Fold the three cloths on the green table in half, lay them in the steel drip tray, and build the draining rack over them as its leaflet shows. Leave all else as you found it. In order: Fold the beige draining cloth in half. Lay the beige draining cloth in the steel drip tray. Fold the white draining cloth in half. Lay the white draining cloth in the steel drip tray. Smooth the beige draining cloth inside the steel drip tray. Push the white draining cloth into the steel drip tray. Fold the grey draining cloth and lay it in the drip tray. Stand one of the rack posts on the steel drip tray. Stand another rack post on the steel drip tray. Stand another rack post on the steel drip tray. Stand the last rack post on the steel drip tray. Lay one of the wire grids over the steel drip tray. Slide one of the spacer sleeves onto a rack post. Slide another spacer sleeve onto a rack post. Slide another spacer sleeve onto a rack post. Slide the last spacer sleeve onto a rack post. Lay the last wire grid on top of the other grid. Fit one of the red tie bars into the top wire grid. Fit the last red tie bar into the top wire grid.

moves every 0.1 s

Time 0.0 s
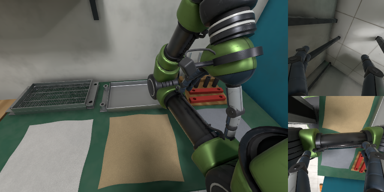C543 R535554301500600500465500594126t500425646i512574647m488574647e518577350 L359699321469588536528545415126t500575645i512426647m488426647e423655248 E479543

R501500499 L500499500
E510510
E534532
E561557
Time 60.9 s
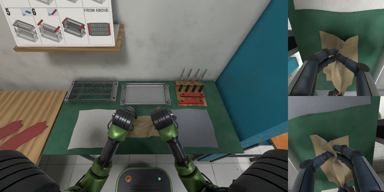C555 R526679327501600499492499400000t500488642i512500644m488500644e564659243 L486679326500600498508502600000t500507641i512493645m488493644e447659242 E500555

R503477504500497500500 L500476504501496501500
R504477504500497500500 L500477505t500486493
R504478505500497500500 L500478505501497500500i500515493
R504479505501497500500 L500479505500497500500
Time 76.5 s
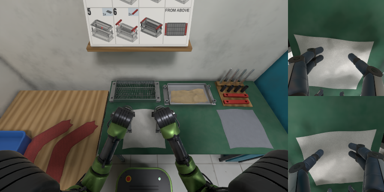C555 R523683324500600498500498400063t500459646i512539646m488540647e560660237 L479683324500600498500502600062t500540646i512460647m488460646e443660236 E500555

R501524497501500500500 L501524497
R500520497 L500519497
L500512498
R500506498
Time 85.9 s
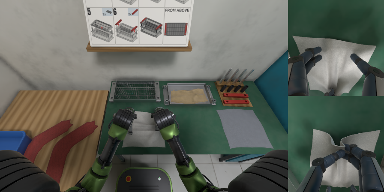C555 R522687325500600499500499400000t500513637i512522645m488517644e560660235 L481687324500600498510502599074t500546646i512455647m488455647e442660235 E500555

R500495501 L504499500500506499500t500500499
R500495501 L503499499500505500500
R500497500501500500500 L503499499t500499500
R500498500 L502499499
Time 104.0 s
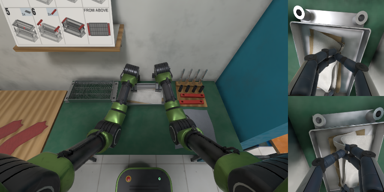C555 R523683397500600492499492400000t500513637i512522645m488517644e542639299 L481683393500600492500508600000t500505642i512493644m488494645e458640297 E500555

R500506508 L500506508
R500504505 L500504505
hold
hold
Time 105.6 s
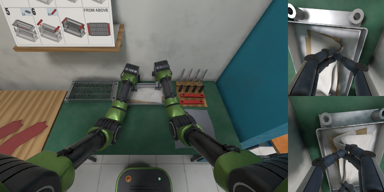C555 R523682400500600492500492400000t500513637i512522645m488517644e541637303 L481685395500600491500509600000t500505642i512493644m488494645e459639299 E500555

R498489505
R498490505501500500500
R498491506
R498491507502500500500
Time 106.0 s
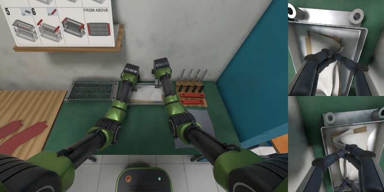C555 R522679402500600493500493400000t500513637i512522645m488517644e541635304 L481685395500600491500509600000t500505642i512493644m488494645e459639299 E500555

R499492508502500500500
R499494508502500500500
R499496507502500500500
R499496506
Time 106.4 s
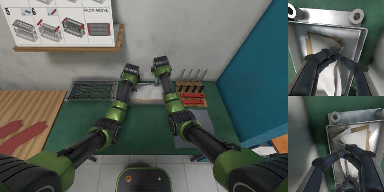C555 R521677405500600495500495400000t500513637i512522645m488517644e540633306 L481685395500600492500508600000t500505642i512493644m488494645e459639299 E500555

R499497504
hold
hold
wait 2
R501497497501500500500 L500497497501500500500
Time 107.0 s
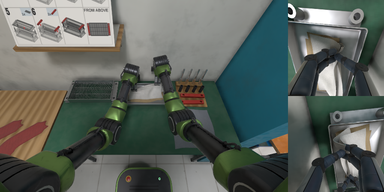C555 R521677406500600496500496400000t500513637i512522645m488517644e540633307 L481685395500600492500508600000t500505642i512493644m488494645e459639299 E500555

R501494495502500500500 L500494495502500500500
R501492493 L500492492503500500500
R500490492502500499500 L500491491503500500500
R500489492503500499500 L500490490504500500500
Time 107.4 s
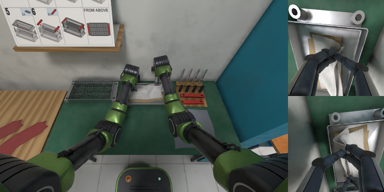C555 R521675405500600498500498400000t500513637i512522645m488517644e540634305 L481683393500600494500506600000t500505642i512493644m488494645e458641296 E500555

R500488491 L500488490505500500500
R500486491503500500500 L499487490505500501500
R500485490503500500500 L500486490505500500500
R501485490504500500500 L500485491505500500500
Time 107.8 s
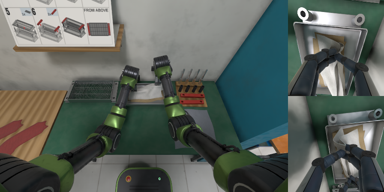C555 R521671402500600501500501400000t500513637i512522645m488517644e540637302 L481679390500600500500500600000t500505642i512493644m488494645e458644292 E500555

R501484490504500500500 L500484491506500500500
R501483490504500500500 L499482492507500500500
R500483490504500500500 L499482493507500500500
R500481490503500500500 L500480496506500500500
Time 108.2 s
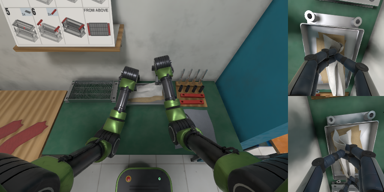C555 R522665399500600506500506400000t500513637i512522645m488517644e541640299 L481673388500600508500492600000t500505642i512493644m488494645e457646287 E500555

R500480490503500500500 L500479497506500500500
R500478491503500500500 L500476498506500500500
R500477491503500500500 L500475498506500500500
R500477491503500500500 L500474498506500501500
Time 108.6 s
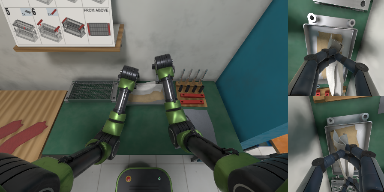C555 R522658397500599510500510401000t500513637i512522645m488517644e541641297 L481666388500599515500485599000t500505642i512493644m488494645e457647286 E500555

R500479491503500500500 L500476498506500501500
R500483493503500500500 L500480498506500500500
R499486495503500499500 L500484499506500500500
R499490498 L500489501505500500500
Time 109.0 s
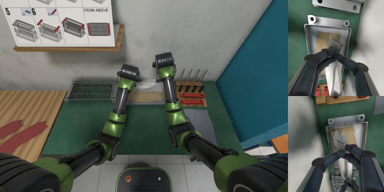C555 R522652394500599514500514401000t500513637i512522645m488517644e540642296 L481659388500598522500478598000t500505641i512493644m488494645e457647285 E500555

R500493501502500500500 L500493503
R501495505 L500496507502500500500
R501497509 L500497511
R500497512501500500500 L500497514501500500500
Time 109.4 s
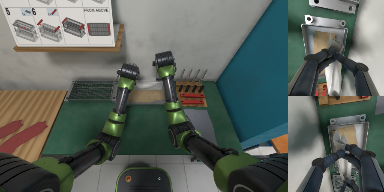C555 R522651396500599515500515401000t500513637i512522645m488517644e540641297 L481657390499597525500475597000t500505641i512493644m488494645e458647286 E500555

R500497514 L500497517502500500500
R500497515502500500500 L500497518
R501498515 L500498518
R501498515 L500498517
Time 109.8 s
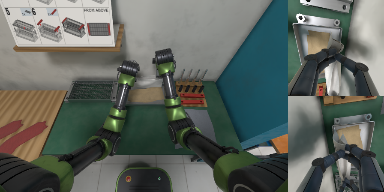C555 R522650401500599516500516401000t500513637i512522645m488517644e540638300 L481657395499597526500474597000t500505641i512493644m488494645e458645290 E500555

R501499514501500500500 L500499516501500500500
R500499513 L500499514
R500499511501500500500 L500499512
R500498507 L500499507501500500500
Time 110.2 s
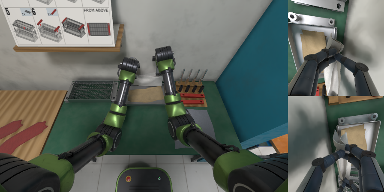C555 R522650406500599517500517401000t500513637i512522645m488517644e540636303 L481657401499596527500473596000t500505641i512493644m488494645e459642294 E500555

R500499503
hold
hold
hold
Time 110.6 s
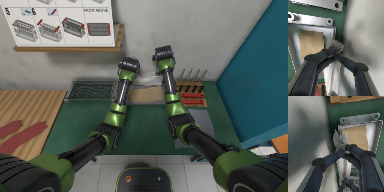C555 R522650407500598518500518402000t500513637i512522645m488517644e540635304 L481657403499596527500473596000t500505641i512493644m488494645e459642294 E500555

hold
hold
hold
hold
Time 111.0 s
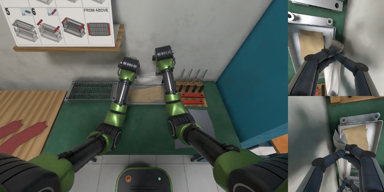C555 R522650407500598518500518402000t500513637i512522645m488517644e540635304 L481657403499596527500473596000t500505641i512493644m488494645e459642294 E500555

hold
hold
hold
hold
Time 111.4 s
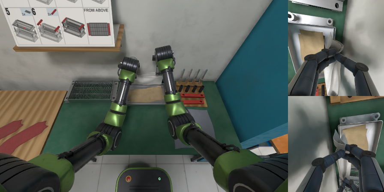C555 R522650407500598518500518402000t500513637i512522645m488517644e540635304 L481657403499596527500473596000t500505641i512493644m488494645e459642294 E500555

R500502499 L500501499
R500505499 L500504499
R500508498 L500507499
R500509498 L500509499
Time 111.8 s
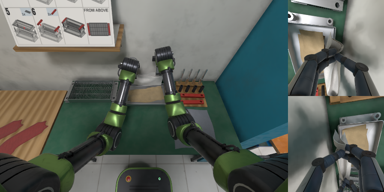C555 R522651407500598518500518402000t500513637i512522645m488517644e540636303 L481657403499596527500473596000t500505641i512493644m488494645e459642294 E500555

R500510497 L500509500
R501510497 L500510500
R501511496 L500510499
R501511496 L500511499
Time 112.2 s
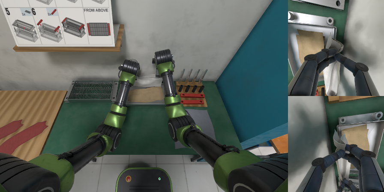C555 R522655407500598518500518402000t500513637i512522645m488517644e540637302 L481661403499596527500473596000t500505641i512493644m488494645e458643293 E500555

R500512496 L500511499
R500512495 L500512499500500499500
R500512493 L500512497
R500511492 L500511495
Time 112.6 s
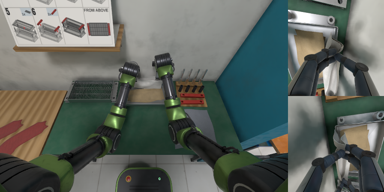C555 R522660405500598518500518402000t500513637i512522645m488517644e541639299 L481666403500596527500473596000t500505641i512493644m488494645e458644292 E500555

R500510490 L499511492
R500511488 L499511489
R500511487 L499511486
R500511486 L500511485
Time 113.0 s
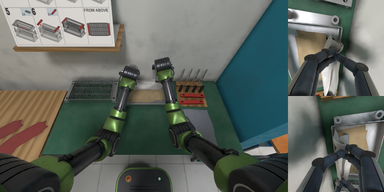C555 R522663402500598518500518402000t500513637i512522645m488517644e541642295 L481669400500596527500473596000t500505641i512493644m488494645e457646288 E500555

R500511486 L500511485
R500511486 L500510486
R500512486 L499509486
R500512487 L499510486
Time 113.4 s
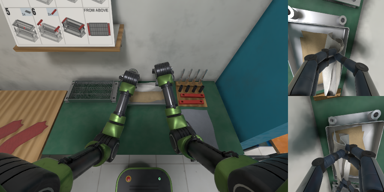C555 R522668398500598518500518402000t500513637i512522645m488517644e542645291 L481673395500596527500473596000t500505641i512493644m488494645e456648284 E500555

R500513488 L499509487
R500512488 L499509487
R500512488 L499508487
R501512488 L499508487
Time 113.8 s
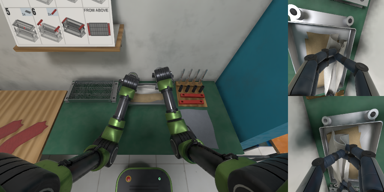C555 R522672394500598518500518402000t500513637i512522645m488517644e543647287 L481677391500596527500473596000t500505641i512493644m488494645e455650279 E500555

R501511489 L500507487
R501512489 L500507488
R500511490 L500508489
R500511489 L500507489
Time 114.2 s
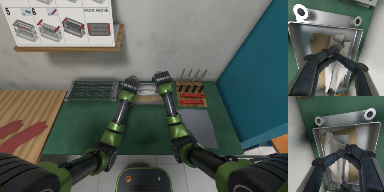C555 R522676390500598518500518402000t500513637i512522645m488517644e544649283 L481680387500596527500473596000t500505641i512493644m488494645e454652275 E500555

R500510490 L500506490
R500509490 L500506490
R501509491 L500506491
R501509491 L500506491
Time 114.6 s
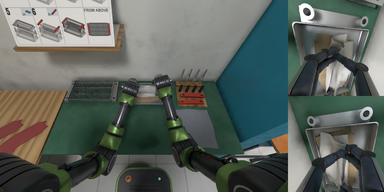C555 R522680387500598518500518402000t500513637i512522645m488517644e544651279 L481682384500596527500473596000t500505641i512493644m488494645e453653272 E500555

R501508492 L499505491
R500508492 L499505492
R500507493 L500504493
R500506494 L500503494
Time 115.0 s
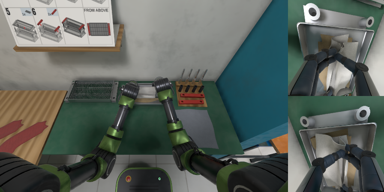C555 R522683385500598518500518402000t500513637i512522645m488517644e545652277 L481684382500596527500473596000t500505641i512493644m488494645e453654270 E500555

hold
hold
L500500498
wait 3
R500499496499500500500t500505496 L500499498499500500500m500514493
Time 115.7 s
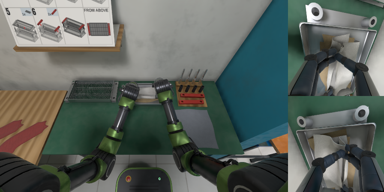C555 R522684384500598518500518402000t500513637i512522645m488517644e545652276 L481684381500596527500473596000t500505641i512493644m488494645e453654269 E500555

R500500493498500500500t500494501i500492497m500497499 L500499496498501500500t500495497i500504497m500506496
R500500491497500500500t500479506i500499500m500505502 L500499494497501500500t500511502i500490501m500490500
R500500490497500500500t500461508i500506501m500510503 L499499493496500500500t500523504i500480502m500482501
R500499490497499500500t500463508i500509502m500512503 L499498493496500500500t500525504i500479502m500478501
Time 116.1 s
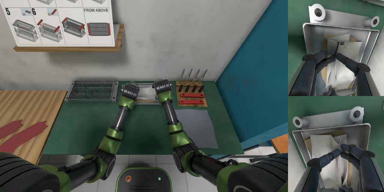C555 R522684382500599515500515401008t500496642i512521645m488520645e545653275 L481684379500597524500476597008t500513643i512486645m488488645e453654269 E500555

R500499491497499500500t500475503m500508501 L500498493495500500500t500517503i500485502m500484502
R500499491496500500500 L500498494495500501500t500507501
R500499492496500500500i500501500m500501500 L500498494495500501500i500498500m500497500
R500498492t500499500 L500498494495500500500
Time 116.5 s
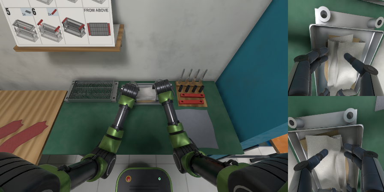C555 R523684379500599511500511401040t500471645i512528647m488528646e545653275 L481684377500598519500481598040t500529646i512472647m488472647e453654270 E500555

R500498492497500500500 L500498494495500500500
R500498491497500500500 L500497494495500500500
R499498491496500500500 L500497494495500500500
R499497492497500500500 L500497494495500500500
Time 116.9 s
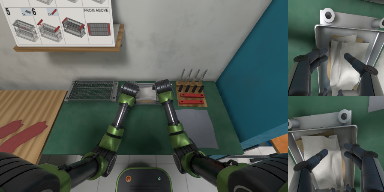C555 R523684376500600507500507400040t500471645i512528647m488528646e545653274 L481684375500599513500487599040t500529646i512472646m488472646e453653272 E500555

R500496493497500500500 L500496494495500500500
R500496494497500500500 L500496494495500500500
R500495494497500500500 L500496494495500500500
R500495494497500500500 L500495495495500500500
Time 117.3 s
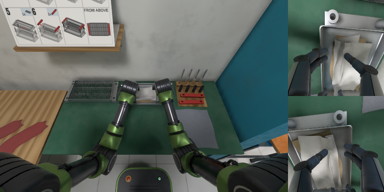C555 R522683374500600504500504400040t500471645i512528647m488528646e545653275 L481683373500600507500493600040t500529646i512472646m488472646e454653274 E500555

R500494494 L500494495496500500500
R500493494498500500500 L500492496497500500500
R500491495 L500491495498500500500
R500489495499500500500 L500489496498500500500
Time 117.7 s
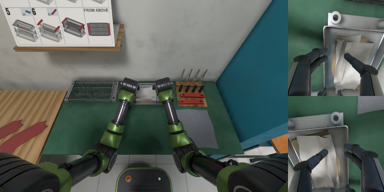C555 R523681373500600501500501400040t500471645i512528647m488528646e545653275 L481681372500600503500497600040t500529646i512472646m488472646e454652275 E500555

R500488496499500500500 L500489496498500500500
R500487496 L500488497
R500488496499500500500 L500488497498500500500
R500491497 L500490497
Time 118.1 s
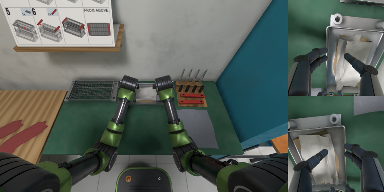C555 R523677371500600500500500400040t500471645i512528647m488528646e545652276 L481677371500600501500499600040t500529646i512472646m488472646e455652276 E500555

hold
hold
hold
hold
R500500502 L500500503
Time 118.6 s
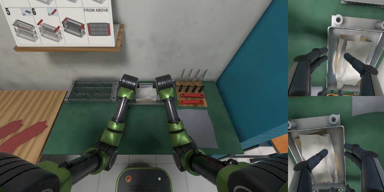C555 R523676371500600500500500400040t500471645i512528647m488528646e545652276 L481675371500600500500500600040t500529646i512472646m488472646e455651277 E500555

R501500505 L501501507
R502501509 L501501511
R503502511 L502502513
R503503512 L502503515
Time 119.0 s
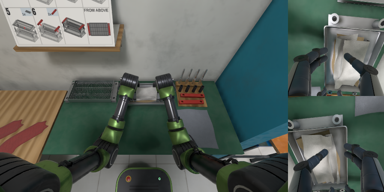C555 R523676374500600500500500400040t500471645i512528647m488528646e545651278 L481676374500600500500500600040t500529646i512472646m488472646e456650280 E500555

R503505511 L502505515
R503506510 L501507514
R503507510 L501508513
R502508508500501500500 L501509510
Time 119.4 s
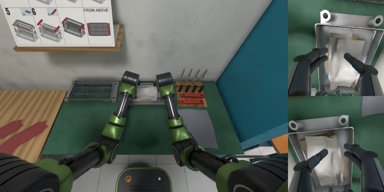C555 R524678378500600500500500400040t500471645i512528647m488528646e544650281 L482678379500600500500500600040t500529646i512472646m488472646e456649283 E500555

R501509506 L501510507
R500510504 L500510505
R500511502 L500511504
R500512501 L500512502
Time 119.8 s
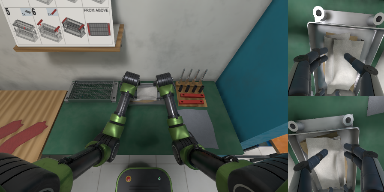C555 R524682380500600499500499400040t500471645i512528647m488528646e544650282 L482682382500600500500500600040t500529646i512472646m488472646e456648284 E500555

R500513500 L500513501
R500511500 L500512500
R500509499 L500510500
R500506499 L500506500
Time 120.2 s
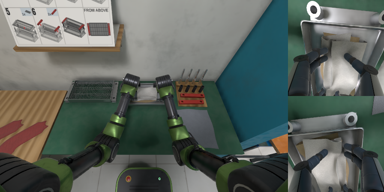C555 R524686380500600499499499400040t500471645i512528647m488528646e545650281 L482686382500600500500500600040t500529646i512472646m488472646e456648284 E500555

hold
hold
hold
hold
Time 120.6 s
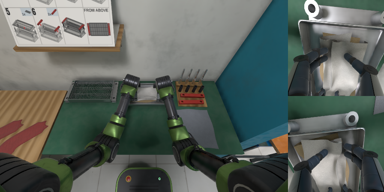C555 R524687380500600500499500400040t500471645i512528647m488528646e545650281 L482687382500600500500500600040t500529646i512472646m488472646e456648284 E500555

Rt500505500i500495500m500495500 Lt500494500i500504500m500505500
hold
Rt500505500i500495500 Li500504500
Rt500505500i500495500m500495500 Lt500494499i500504500m500505500
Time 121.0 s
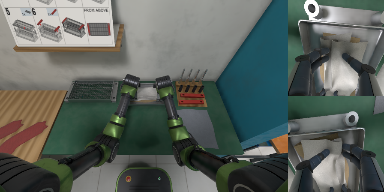C555 R524687380500600500499500400031t500475645i512523647m488524646e545650281 L482687382500600500500500600031t500524646i512475646m488476646e456648284 E500555

Rt500505500i500495500m500495500 Lt500494500i500504500m500505500
Rt500505500i500495500 Li500504500
Rt500505500i500495500m500495500 Lt500495500i500504500m500505500
Rt500505500i500495500m500495500 Lt500495500i500504500m500505500
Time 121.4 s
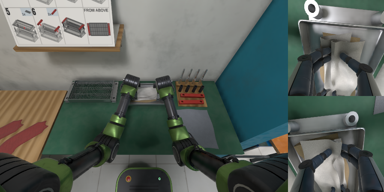C555 R524687380500600500499500400020t500481645i512518647m488519646e545650281 L482687382500600500500500600021t500518646i512479646m488481646e456648284 E500555

Rt500505500i500495500m500495500 Lt500495500i500504500
Rt500505500i500495500m500495500 Lt500495500i500504500m500505500
Rt500505500i500495500m500495500 Lt500495500i500504500m500505500
Rt500505500i500495500m500495500 Lt500495500i500504500
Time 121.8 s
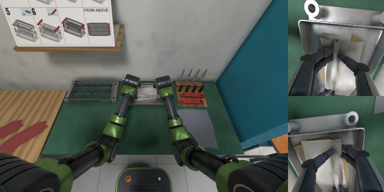C555 R524687380500600500499500400009t500487645i512513647m488514647e545650281 L482687382500600500500500600010t500512646i512484646m488486647e456648284 E500555

Rt500505500i500495500m500495500 Lt500495500i500504500m500505500
Rt500505500i500495500m500495500 Lt500494500i500505500m500505500
Rt500505500i500495500m500495500 Lt500494500i500505500m500505500
Rt500505500i500495500m500494500 Lt500494500i500505500m500505500
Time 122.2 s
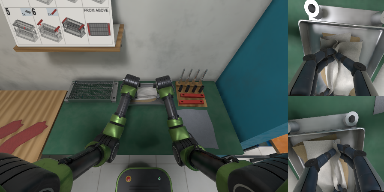C555 R524687380500600500499500400000t500492646i512508647m488509647e545650281 L482687382500600500500500600000t500506646i512489647m488491647e456648284 E500555

Rt500506500i500494500m500494500 Lt500495500i500505500m500506500
Rt500507499i500493499m500493499 Li500505500m500507499
Rt500504498i500496498m500497498 Lt500496499i500506500m500508499
Rt500513493i500488494m500489495 Lt500497498i500507499m500508498
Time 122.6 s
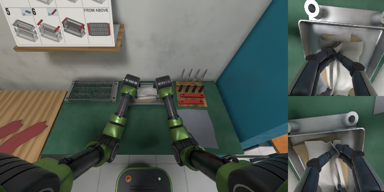C555 R524687380500600500499500400000t500493647i512507649m488507648e545650281 L482687382500600500500500600000t500505647i512491648m488492649e456648284 E500555

Rt500522488i500482491m500483492 Li500508499m500508498
Rt500527484i500478488m500478489 Lt500495498i500506499m500506498
Ri500478489 Lt500486494i500509496m500511495
Lt500478488i500515492m500517491
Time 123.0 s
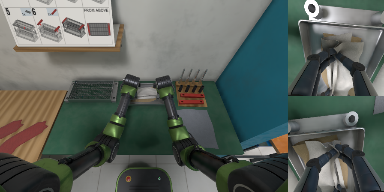C555 R524687380500600500499500400000t500494646i512506648m488505647e545650281 L482687382500600500500500600000t500506647i512493648m488494649e456648284 E500555

Lt500472483i500521488m500523487
hold
Li500520489m500522488
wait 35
R500495501502500500500 L500495500502500500500
R500489502504500500500 L500489501504500500500
R500484504505500500500 L500484501505500500500
